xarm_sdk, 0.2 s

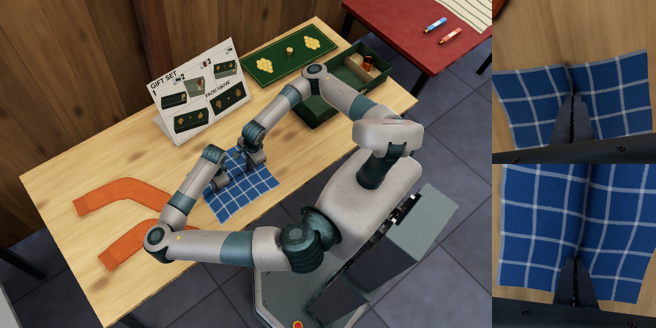R 477 -24 13, 0 1 -100, 98 -17 0, 3. L 508 143 13, 0 0 -100, 98 -18 0, 2. Base. Camera -7 598 1435, 31 -38 -87, -73 -69 4
right.set_servo_cartesian([477.3, -24.0, 13.2, 180.0, -0.3, 80.0])
right.set_gripper_position(19)
left.set_servo_cartesian([507.9, 143.0, 13.1, 179.9, 0.1, 79.7])
left.set_gripper_position(14)
base.move(0.0, 0.0, 0.0)

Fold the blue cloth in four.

right.set_servo_cartesian([477.8, -24.7, 10.4, 180.0, -0.4, 80.0])
right.set_gripper_position(35)
left.set_servo_cartesian([507.3, 143.5, 10.2, 180.0, 0.2, 79.8])
left.set_gripper_position(28)
base.move(0.1, 0.1, 0.0)
